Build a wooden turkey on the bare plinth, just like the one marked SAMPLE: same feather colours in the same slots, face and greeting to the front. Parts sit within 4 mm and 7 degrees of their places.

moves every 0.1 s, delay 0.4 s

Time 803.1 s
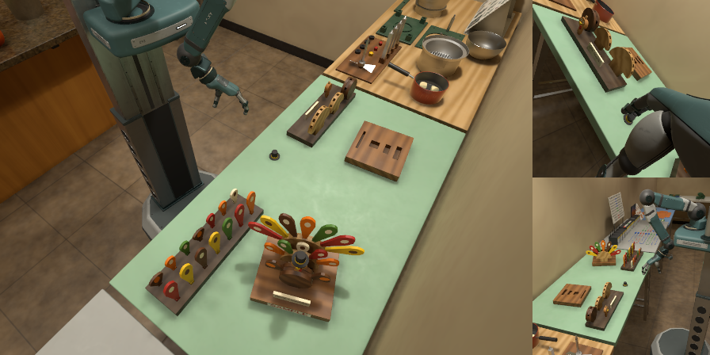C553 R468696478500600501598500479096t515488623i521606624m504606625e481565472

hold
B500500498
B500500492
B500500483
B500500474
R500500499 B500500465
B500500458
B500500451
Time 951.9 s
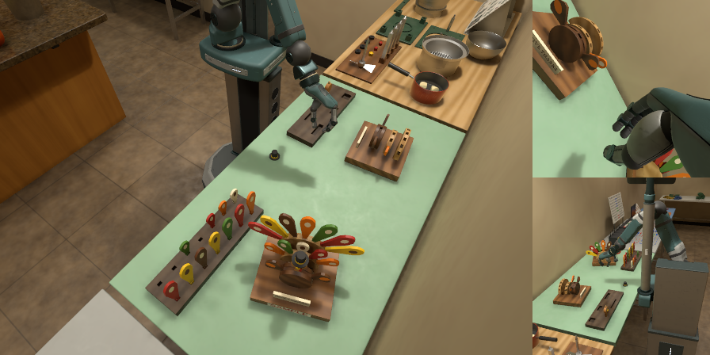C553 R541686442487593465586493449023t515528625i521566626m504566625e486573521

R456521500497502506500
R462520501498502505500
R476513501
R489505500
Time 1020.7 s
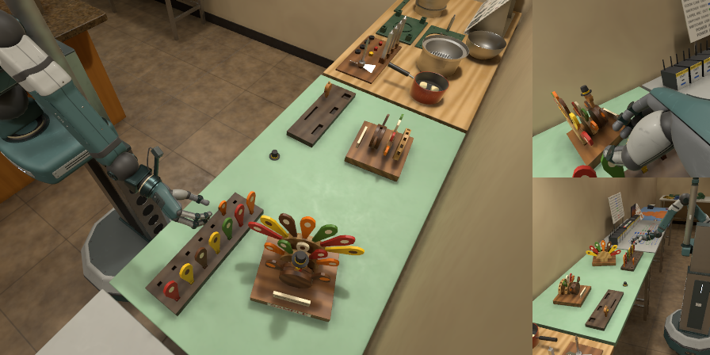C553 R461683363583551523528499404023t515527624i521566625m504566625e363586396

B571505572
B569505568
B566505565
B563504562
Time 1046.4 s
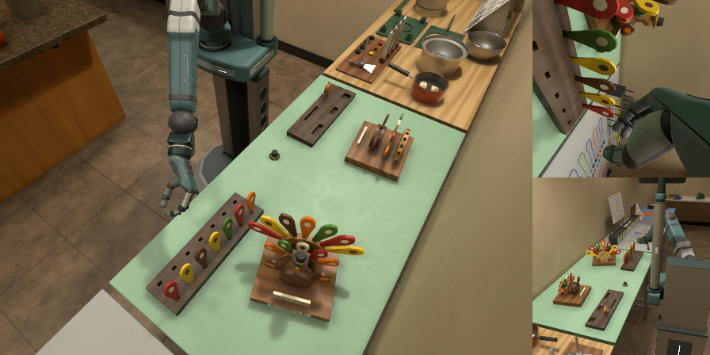C553 R431686364440553440570498429023t516527625i521566625m504565625e444600483

hold
hold
hold
hold
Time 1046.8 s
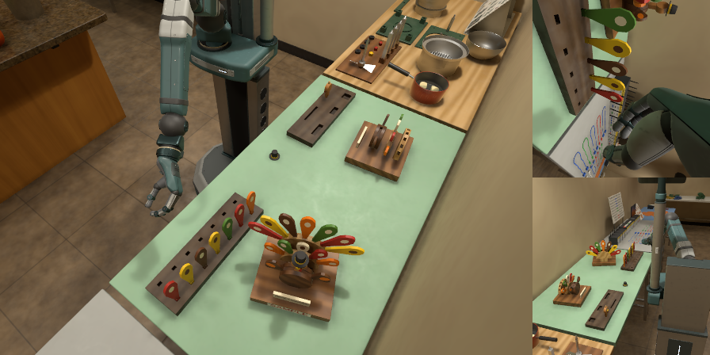C553 R425687365438550440569499427023t516527625i521566625m504565625e443600482

hold
R499499500 B504500503
B517500512
B531501523
R500503496 B538501529
B533501525
B519500515
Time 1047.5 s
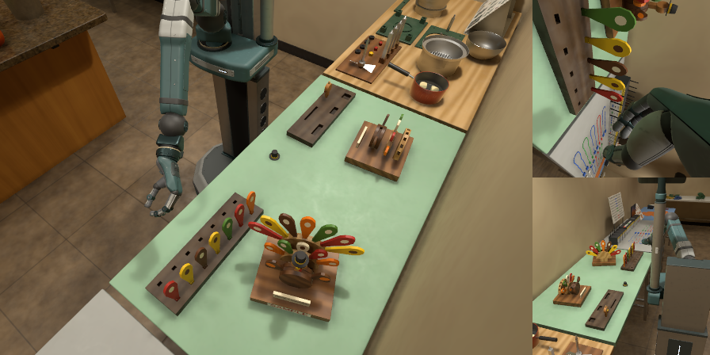C553 R425687364438550440569499428023t516527625i521566625m504565625e442600480

R500498504 B512500512
B518500521
R500500499 B531501537
B537502545
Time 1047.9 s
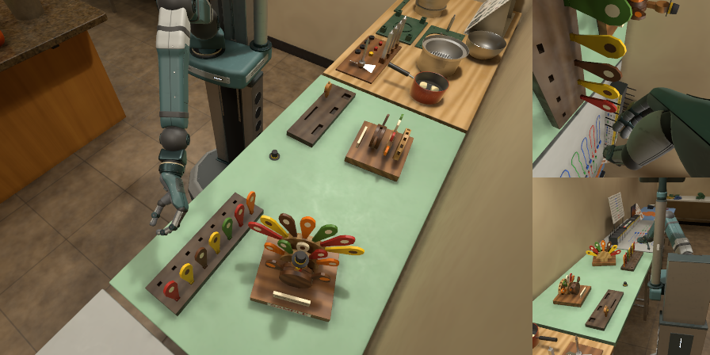C553 R433688348443551436574499433023t516527625i521566625m504565625e442600467

B533501539
B518501520
hold
R499498502
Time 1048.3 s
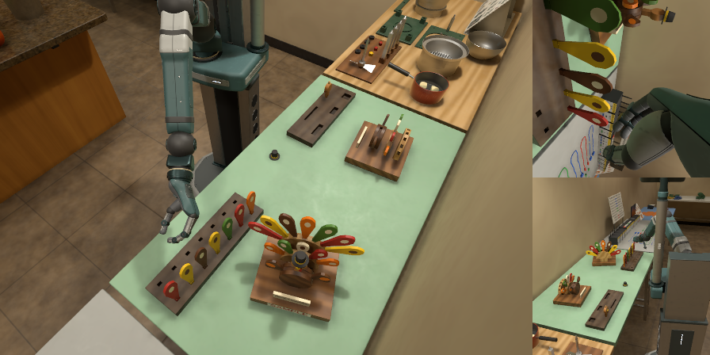C553 R446687340448550431579499439023t516527625i521566625m504565625e445600457

R500500501
hold
hold
hold
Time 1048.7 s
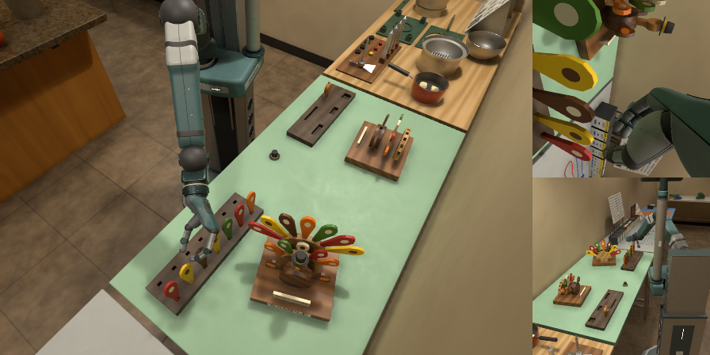C553 R454687334452550428583499444023t516527625i521566625m504565625e447600453

hold
hold
R498512496t499499500i500501500m500501500
R495523493500501500500
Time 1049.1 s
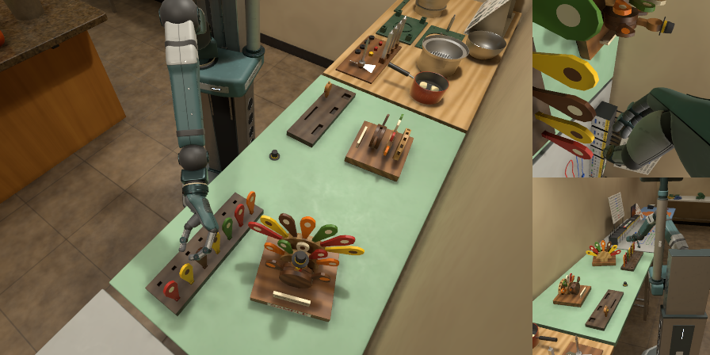C553 R454687334452550428582499443023t516527625i521566625m504565625e447600453

R494528491
R495525491
R495520493500500501500
R496516494
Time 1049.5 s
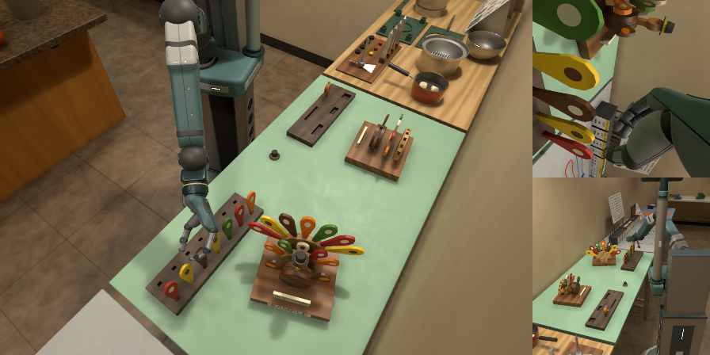C553 R453691333451550429582499443024t515527625i521566625m504566625e446604450

R498510496500500500500
hold
hold
hold
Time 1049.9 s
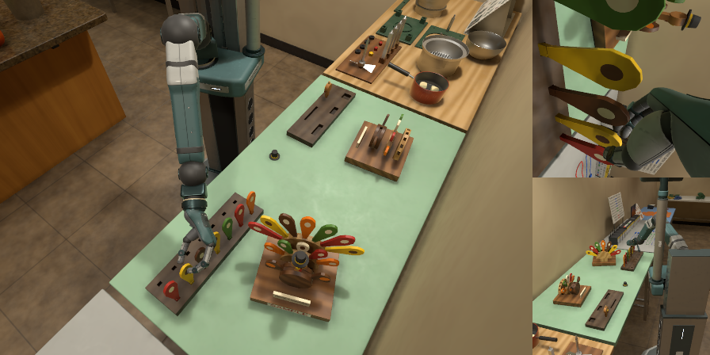C553 R451700329450550429582500442025t515527625i521567625m504566625e446612446

hold
Rt500506500i500495500m500496500
hold
Rt500506500i500495500m500496500
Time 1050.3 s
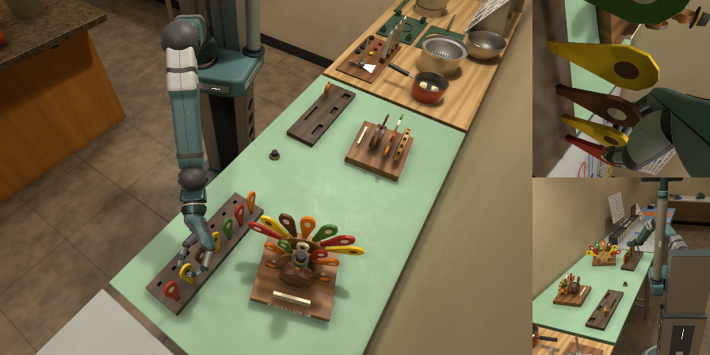C553 R451702328450550429582500442025t515527625i521567625m504566625e446613445

Rt500505500i500495500m500496500
Rt500505500i500495500m500496500
Rt500505500i500495500m500496500
Rt500505500i500495500m500496500
Rt500501500i500498500m500496500
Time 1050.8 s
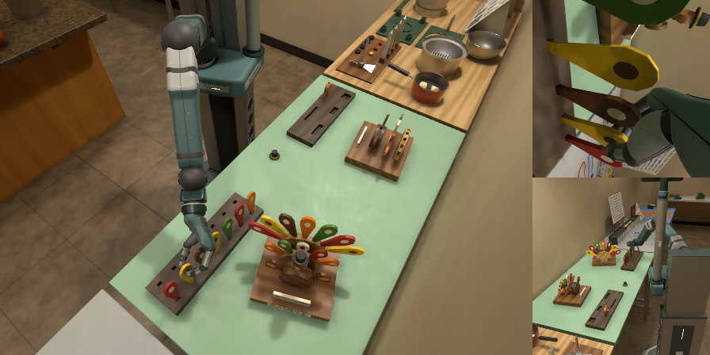C553 R451702328450550429582500442014t515533625i521561625m504562625e446613445

Ri500500499m500495500
Rt501509497i500494498m500499499
Rt502517494i499490496m500498498
Rt502523491i499486495m500496497
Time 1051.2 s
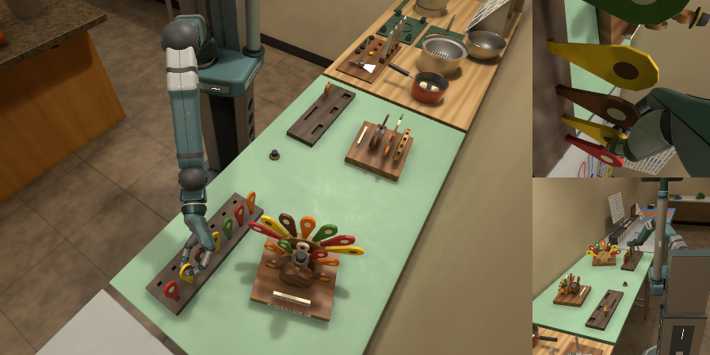C553 R451702328450550429582500442005t515537625i521557626m504558625e446613445

R499499500t502521492
R499496500m500494497
R500492500
R500487500
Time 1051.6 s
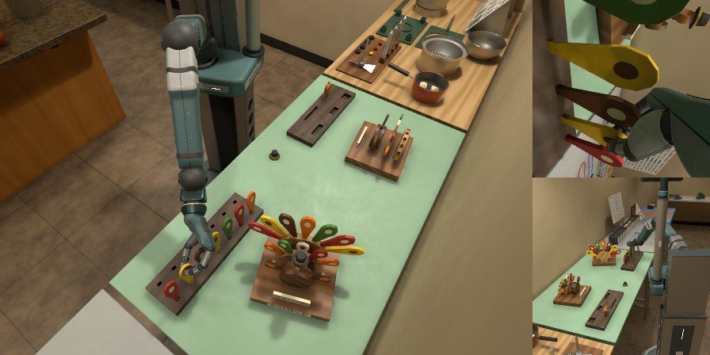C553 R451702328450550429582500442003t515538624i521556625m504557625e446613445

R499483500
R499480500
R499480501
R500486500500500500500
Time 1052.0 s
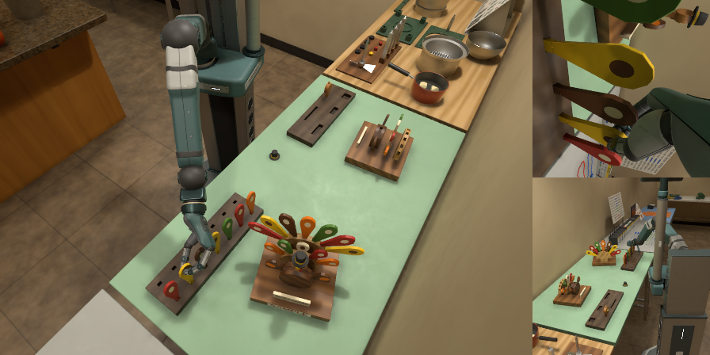C553 R451700328450550429582500442003t515538624i522556626m504557625e446611446

hold
hold
hold
Rt504520492
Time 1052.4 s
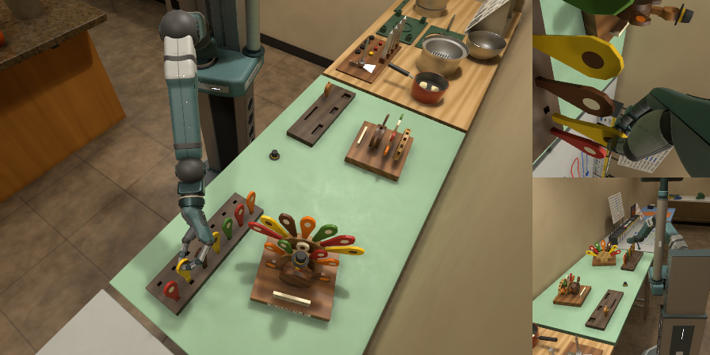C553 R451692329450550429582500442003t515538624i522556626m504557625e445606449

Ri499490496
hold
hold
Rt503519493i499489496
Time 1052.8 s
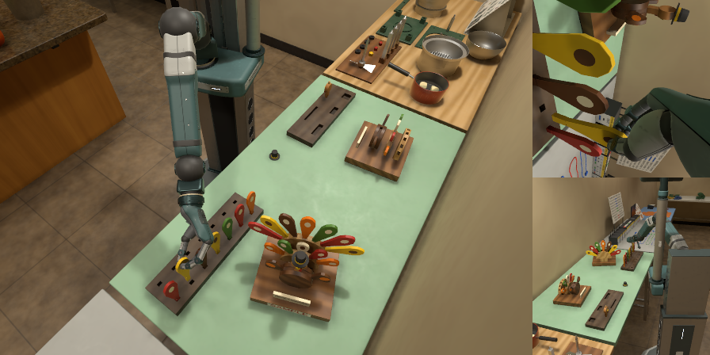C553 R451691328450550429582500442003t515538624i522556626m504557625e445606449

hold
hold
hold
hold
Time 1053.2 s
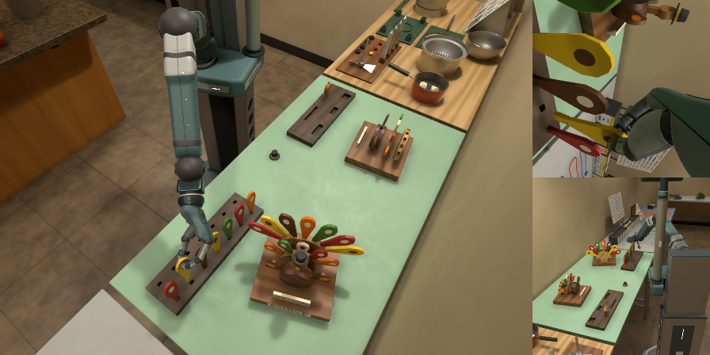C553 R451691328450550429582500442002t516539624i522556626m504557625e445606449

R502483502
R507465503500500499500
R516455507501499497500
R525455509503498496500
R532457510503498495500
R536459512503498494500
R538462514504498493500
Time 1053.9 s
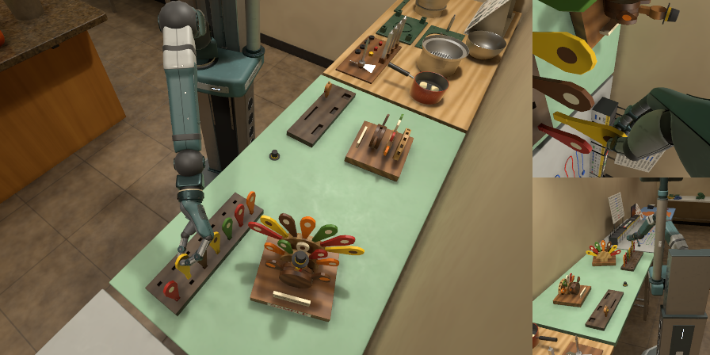C553 R453682329451551429582499443002t516539624i522556626m504557625e446599454

R540465515504497493500
R541467516504497493500
R542469517505497493500
R543470518505497493500
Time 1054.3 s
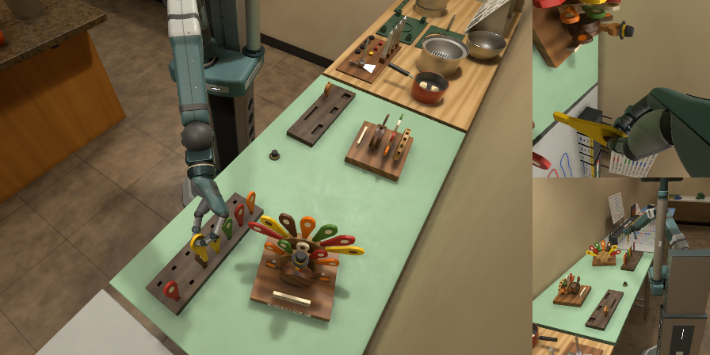C553 R467664334458558430584495445002t516539624i522556626m504557625e450589462

R544471519505497493500
R545473521506497493500
R545475522506498493500
R545477523506498493500
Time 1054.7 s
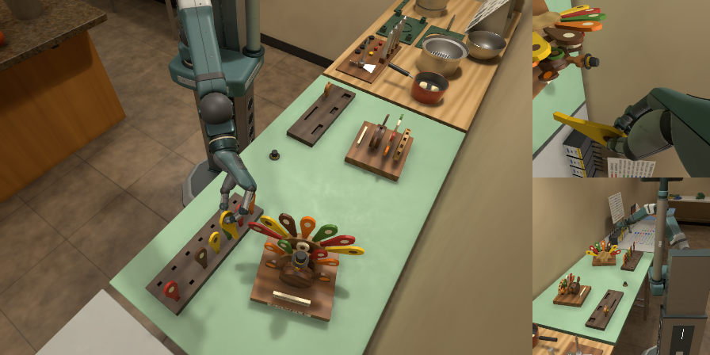C553 R485650341467566433585490448002t516539624i522556626m504557625e454583470

R545479524507498493500
R545481526507498493500
R546482527507498493500
R546484529507497494500
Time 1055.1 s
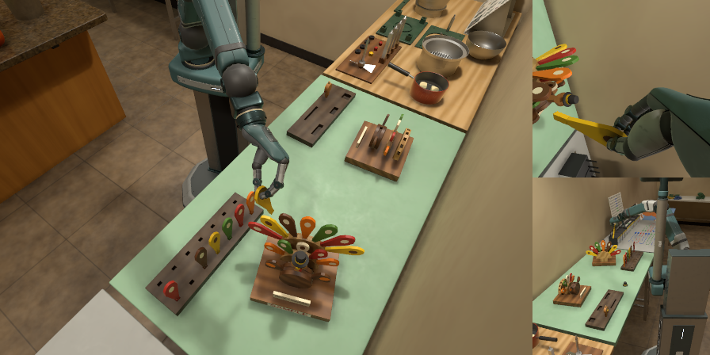C553 R504639351476574437585485450002t516539624i522556626m504557625e458580475

R545487530507497494500
R545489531507498494500
R545491532508498494500
R544494533508498494500
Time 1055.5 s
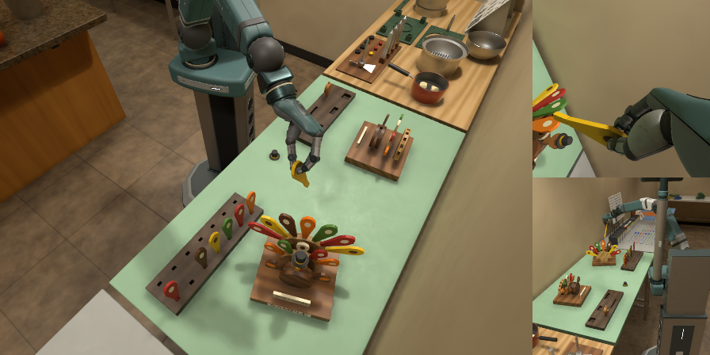C553 R523632362486582445585482451002t516539624i522557626m504557625e463579479

R543497535508498495500
R543499536509498495500
R542502536509499495500
R541505537509499496500
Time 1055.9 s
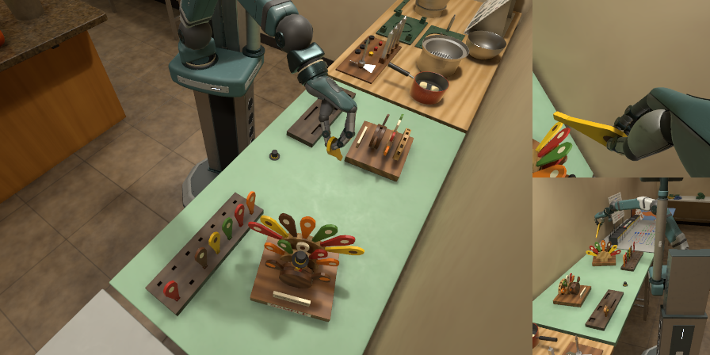C553 R542628375495589454585480452002t516539624i522557626m504557625e468579483

R540507538508498496500
R539509539508499496500
R538513539509499497500
R537516539508499497500
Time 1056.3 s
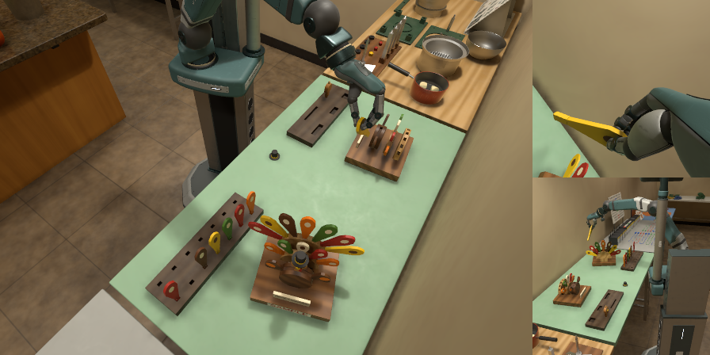C553 R560628391502594466585480451002t516539624i522557626m504557625e474581485

R536518539508499497500
R534520539508499498500
R533522539508499498500
R532525539508500498500
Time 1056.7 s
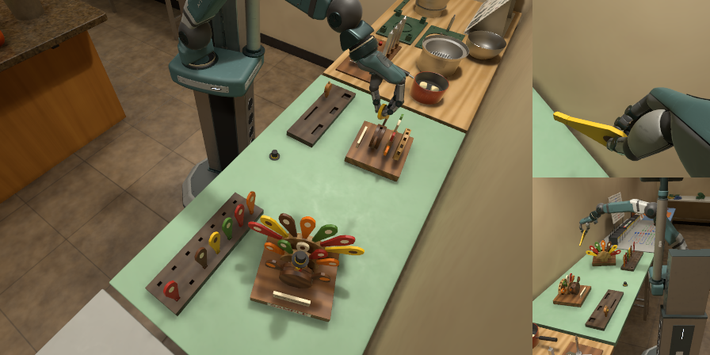C553 R577633407507597478585483450002t516539624i522557626m504557625e480583488

R531527538507500498500
R529529538507499499500
R528530538507499499500
R527532537507500499500
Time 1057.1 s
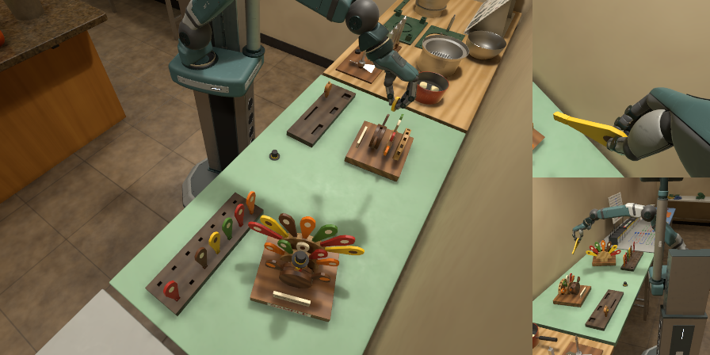C553 R591642424510599489585486449002t516539624i522557626m504557625e487586491

R525532536506500500500
R522531532505500500500
R519527528505500500500
R511516517
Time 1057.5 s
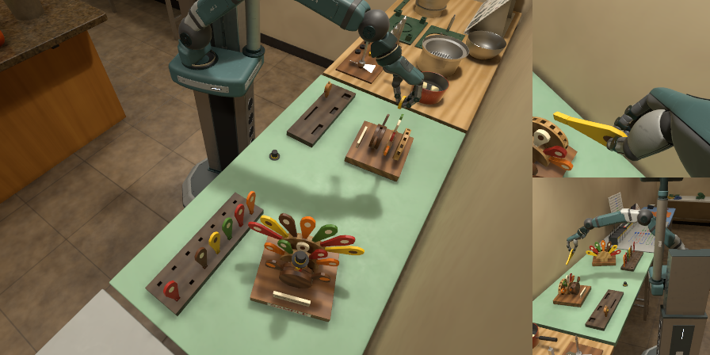C553 R603655440511599499585490448002t516539624i522557626m504557625e495592493

hold
R499500501500500499500
hold
hold
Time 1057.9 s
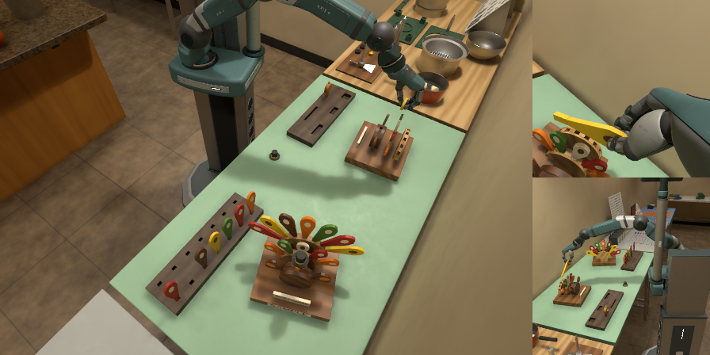C553 R612668453510599507585495448002t516539624i522557626m504557625e501598495

hold
R500499500
B504500501
B516500505
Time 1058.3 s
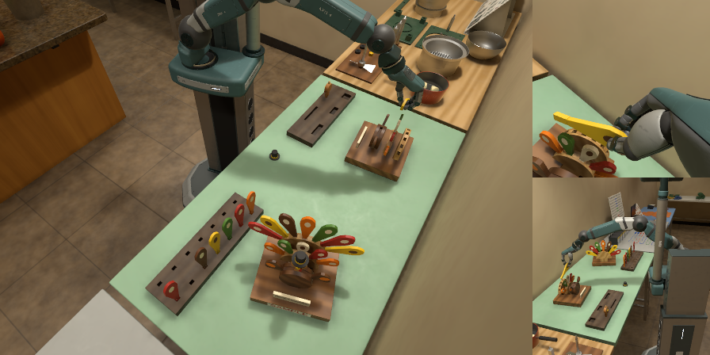C553 R612668453511599507585494448002t516539624i522557626m504557625e501598495

B532500507
B545500504
B551499504
B549499506
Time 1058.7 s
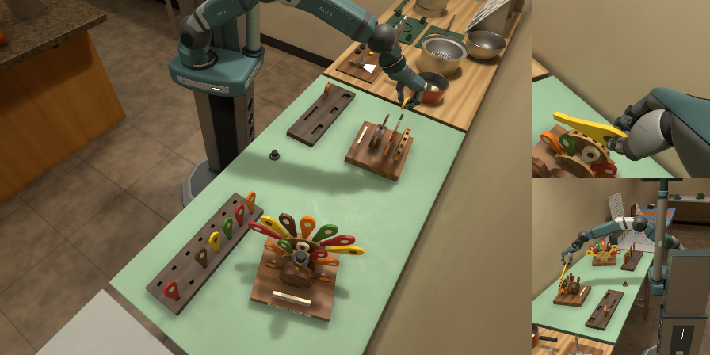C553 R614668455511599507586494449002t516539624i522557626m504557625e501598494

B542499507
B528499504
B513499499
B512499499
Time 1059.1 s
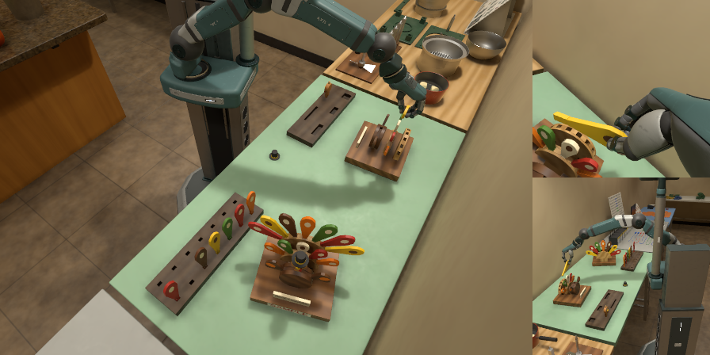C553 R610668440511599508588494452002t516539624i522557626m504557625e496598477

B524499501
B539499501
B549499499
B552499500
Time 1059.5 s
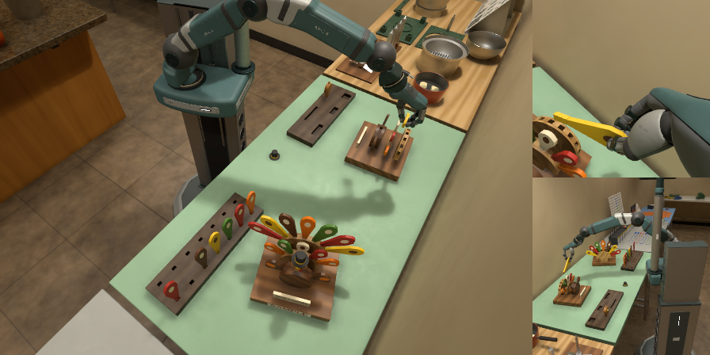C553 R608668433511599508588494453002t516539624i522557626m504557625e494598469

B547499500
B534499501
B519499502
hold
